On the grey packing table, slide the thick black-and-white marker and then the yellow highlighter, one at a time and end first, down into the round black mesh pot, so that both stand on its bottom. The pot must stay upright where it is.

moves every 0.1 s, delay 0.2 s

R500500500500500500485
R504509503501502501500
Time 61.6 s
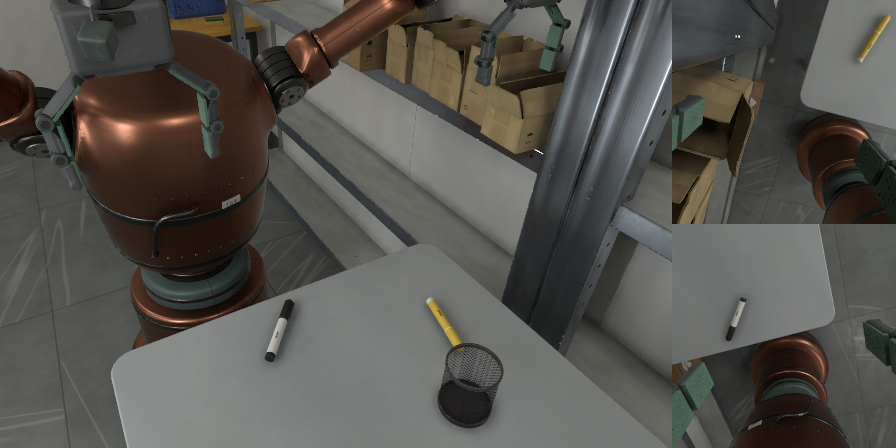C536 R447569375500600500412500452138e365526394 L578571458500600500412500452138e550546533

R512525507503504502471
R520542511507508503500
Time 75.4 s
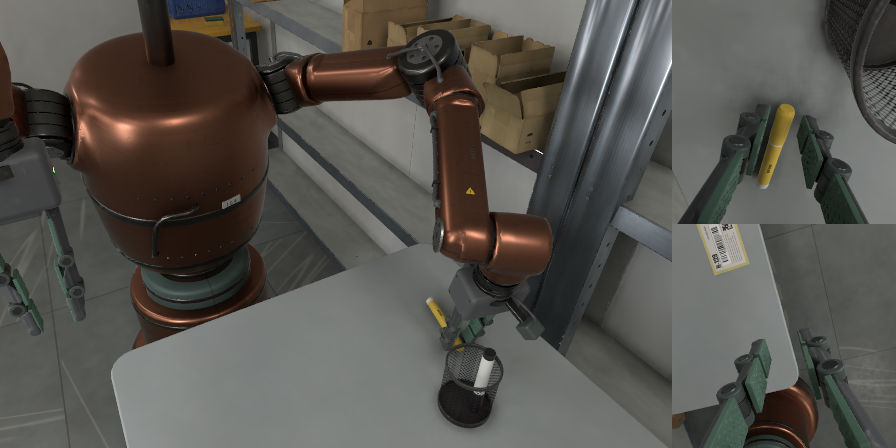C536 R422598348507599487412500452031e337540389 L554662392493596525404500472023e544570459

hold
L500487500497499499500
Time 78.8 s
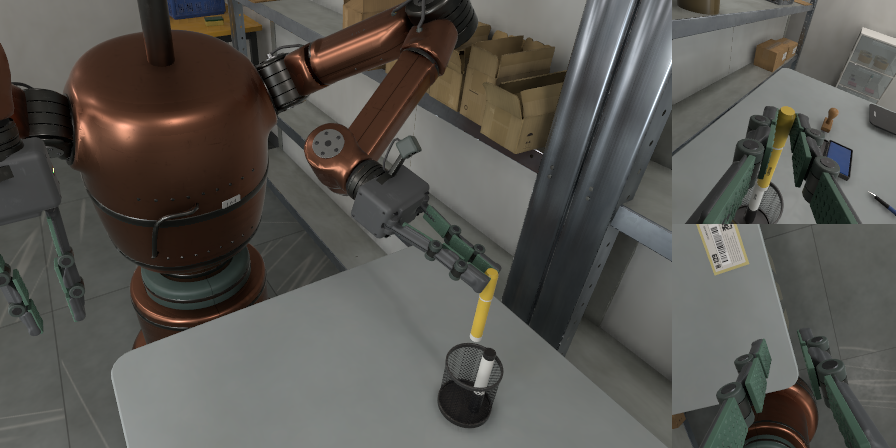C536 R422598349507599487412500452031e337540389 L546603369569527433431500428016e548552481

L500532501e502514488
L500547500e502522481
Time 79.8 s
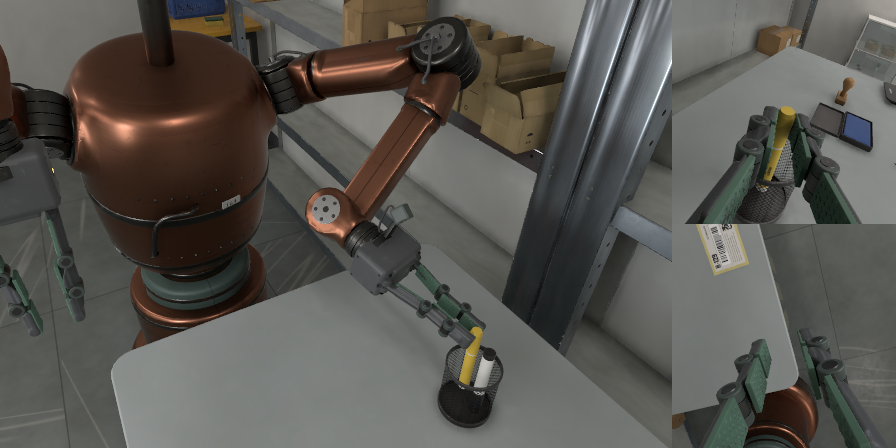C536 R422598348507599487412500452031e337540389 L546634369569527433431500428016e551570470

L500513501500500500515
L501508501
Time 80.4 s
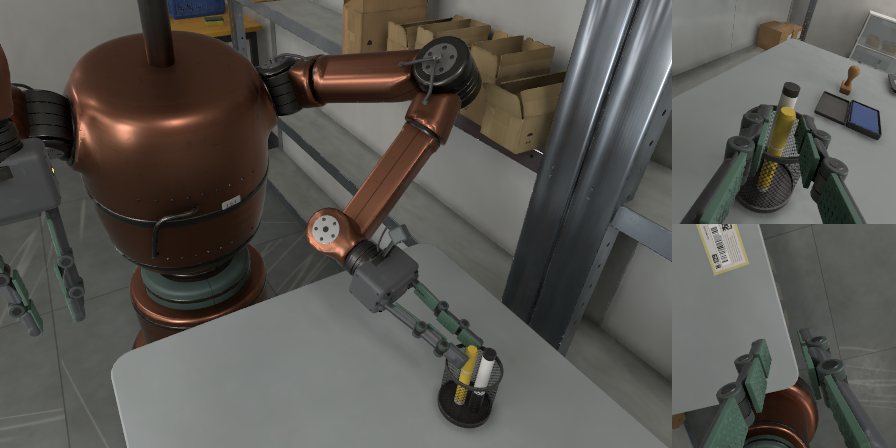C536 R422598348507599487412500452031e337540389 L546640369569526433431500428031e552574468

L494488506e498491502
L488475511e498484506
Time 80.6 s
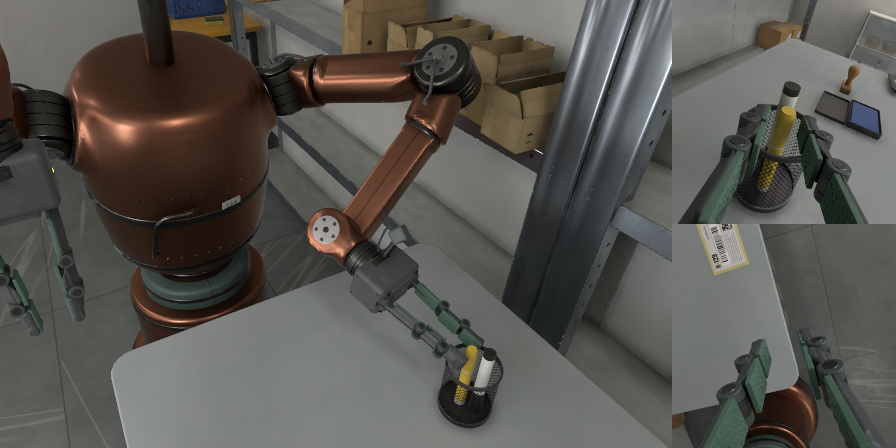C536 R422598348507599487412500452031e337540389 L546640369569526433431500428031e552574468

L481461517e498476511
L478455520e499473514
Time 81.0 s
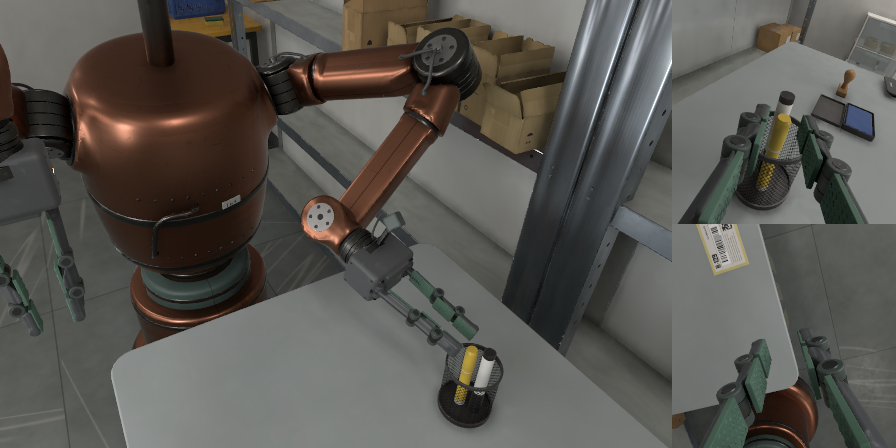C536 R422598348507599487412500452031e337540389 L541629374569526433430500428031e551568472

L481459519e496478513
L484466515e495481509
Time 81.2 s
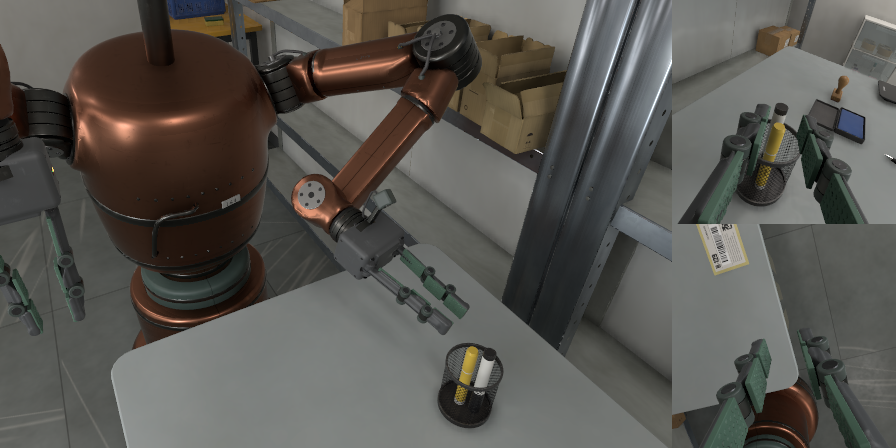C536 R422598349507599487412500452031e337540389 L539623377569527433430500428031e551563475

L490479510
hold
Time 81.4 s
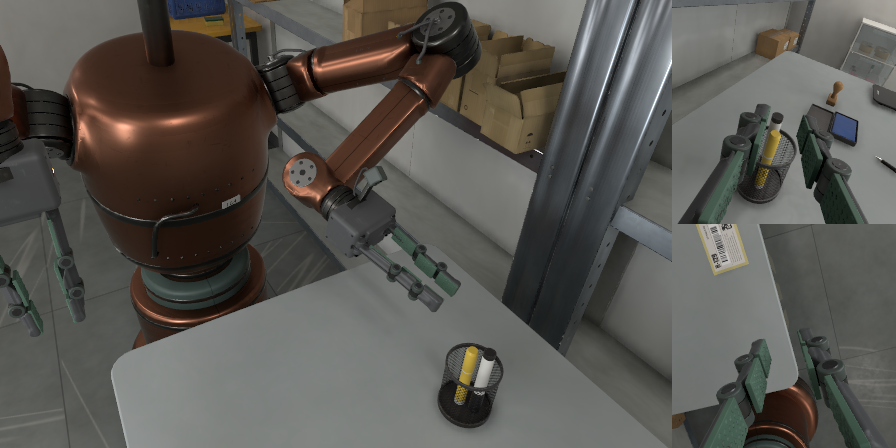C536 R422598348507599487412500452031e337540389 L535616380569527433430500428031e550559477

hold
L500499500
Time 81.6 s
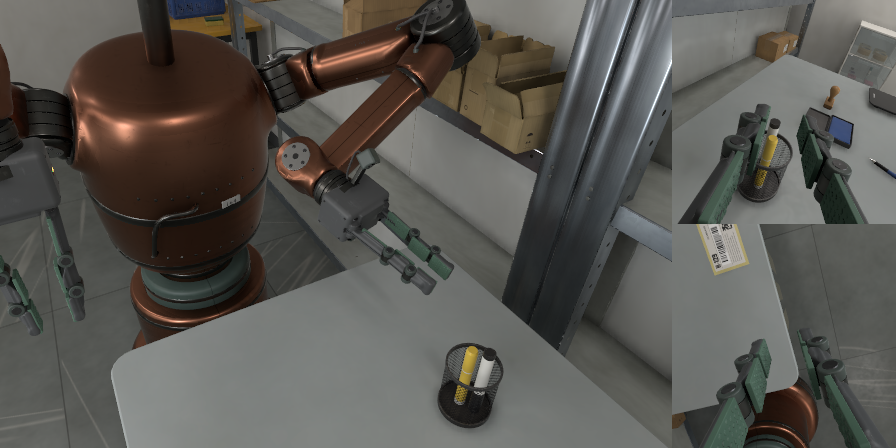C536 R422598349507599487412500452031e337540389 L533613382569527433430500428031e550558477

hold
hold
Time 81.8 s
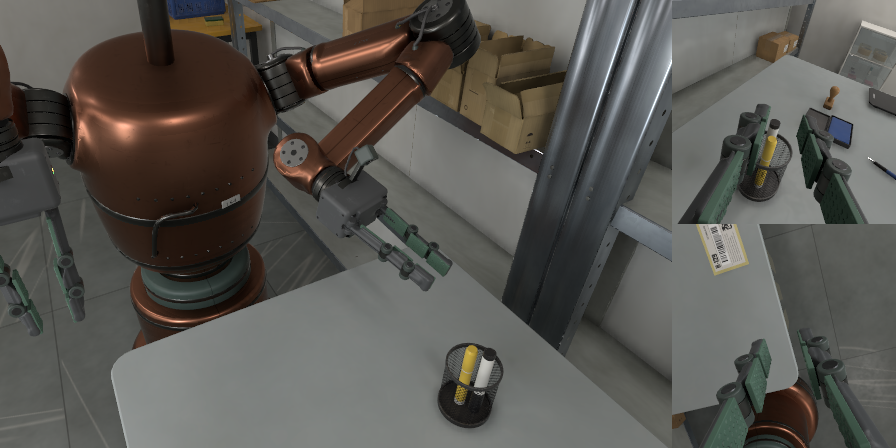C536 R422598348507599487412500452031e337540389 L534613382569527433431500428031e550558477

hold
hold
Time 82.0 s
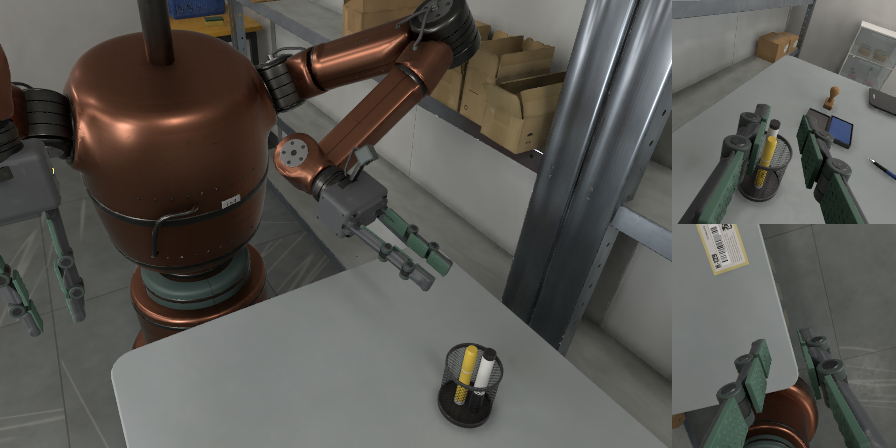C536 R422598349507599487412500452031e337540389 L533613382569527433431500428031e550558477

hold
hold
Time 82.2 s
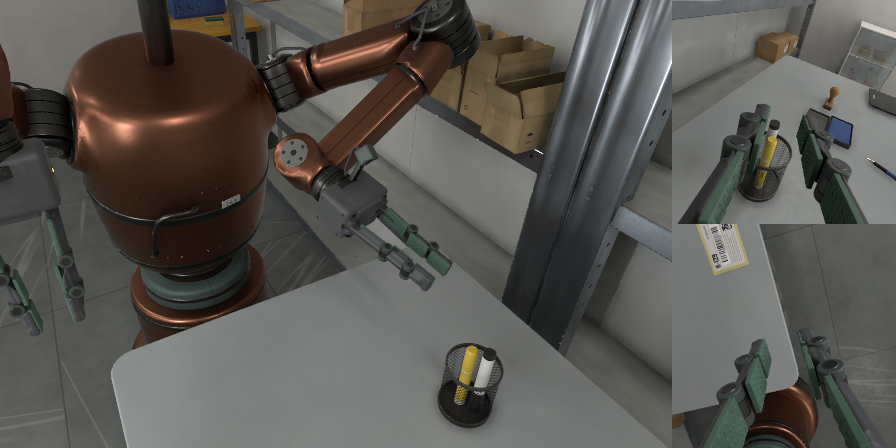C536 R422598348507599487412500452031e337540389 L534613382569527433431500428031e550558477

hold
hold
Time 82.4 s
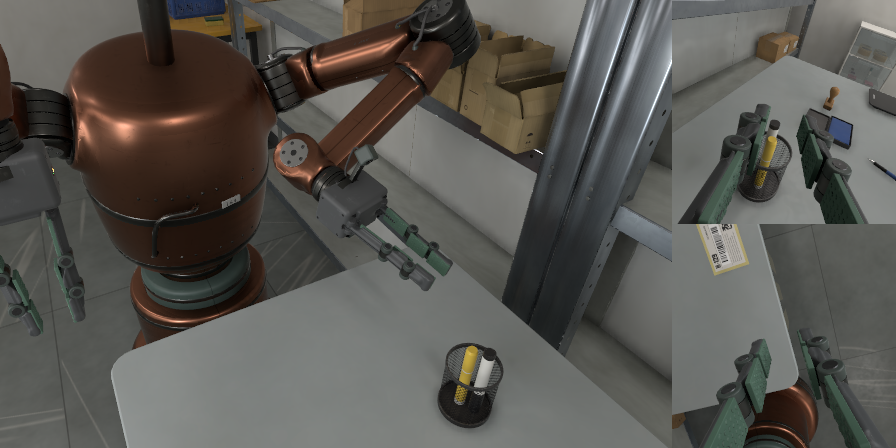C536 R422598349507599487412500452031e337540389 L534613382569526433431500428031e550558477

hold
hold
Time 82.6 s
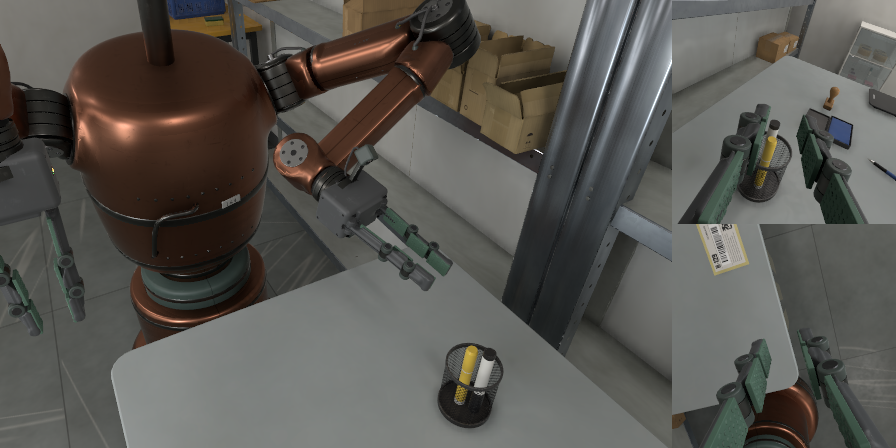C536 R422598348507599487412500452031e337540389 L534613382569526433431500428031e550558477

hold
hold
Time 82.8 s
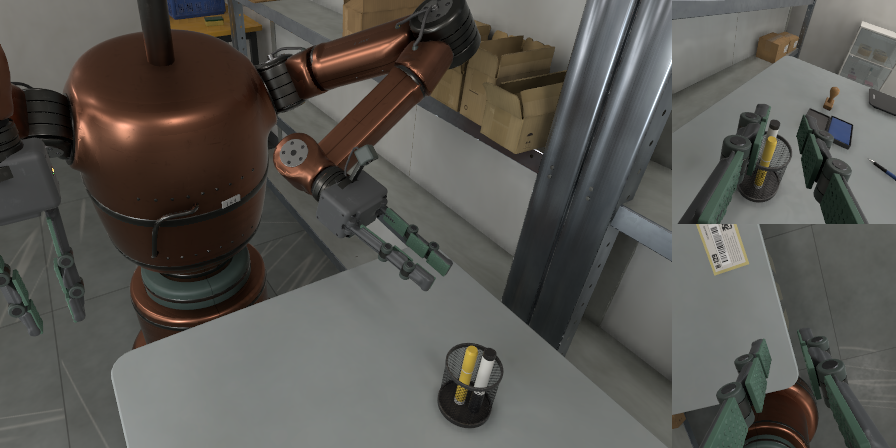C536 R422598348507599487412500452031e337540389 L534613382569526433431500428031e550558477

hold
hold
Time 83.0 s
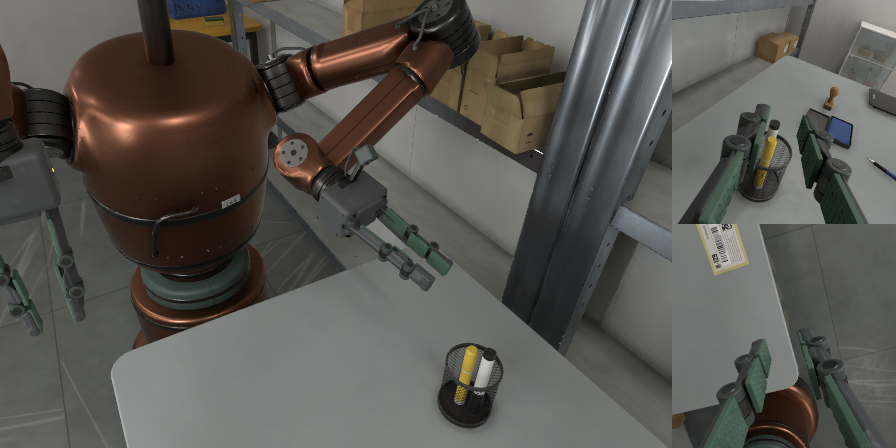C536 R422598348507599487412500452031e337540389 L534613382569527433431500428031e550558477

hold
hold
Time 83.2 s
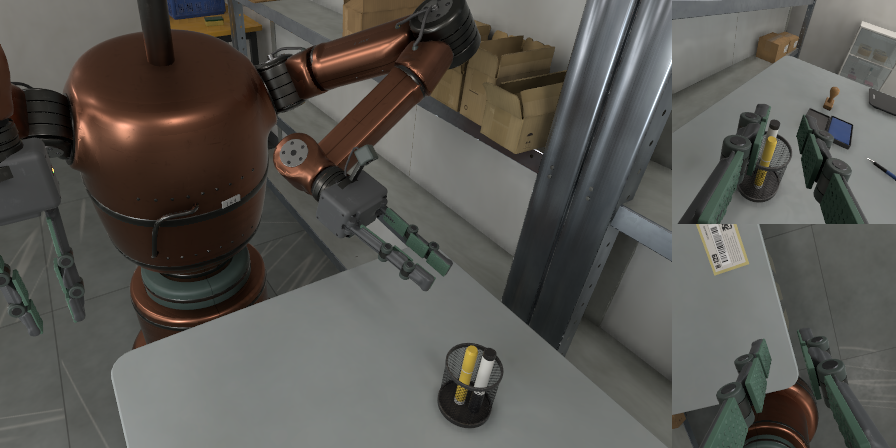C536 R422598348507599487412500452031e337540389 L534613382569527433431500428031e550558477

done
